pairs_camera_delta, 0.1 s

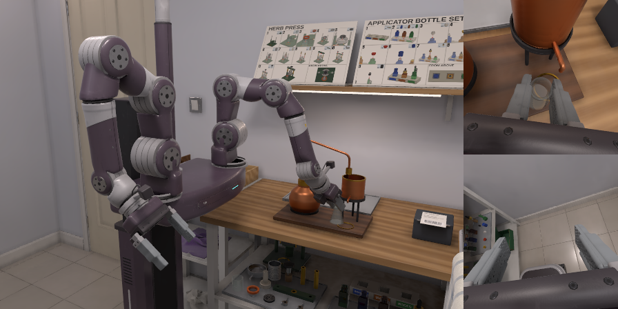R -128 215 863, 70 71 -7, -50 41 -76, 94. L 382 183 1370, 58 60 55, 56 19 -81, 28. Base. Camera 591, 0 -97 -23

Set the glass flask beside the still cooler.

R: position x=+0 y=+0 z=+0 | L: position x=+5 y=+0 z=-1 rotation rx=+0.0 ry=+0.1 rz=+0.0 grip=-6
